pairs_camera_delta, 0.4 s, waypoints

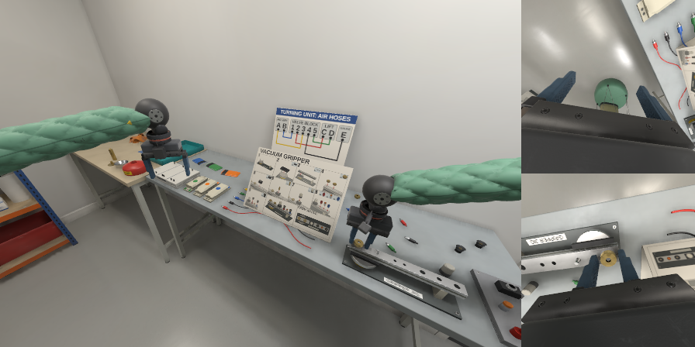R 330 229 580, 0 87 49, -88 -23 41, 35. L -327 0 630, 0 87 50, 99 -8 14, 110. Base. Camera 573, 0 -87 -50

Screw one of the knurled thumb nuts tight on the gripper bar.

R: position x=+0 y=+0 z=+0 rotation rx=+0.0 ry=-32.3 rz=-18.6 grip=-35 | L: position x=+0 y=+0 z=+0 rotation rx=+0.0 ry=+0.0 rz=-0.1 | base forward=+0 left=+0 turn_left=+0.0
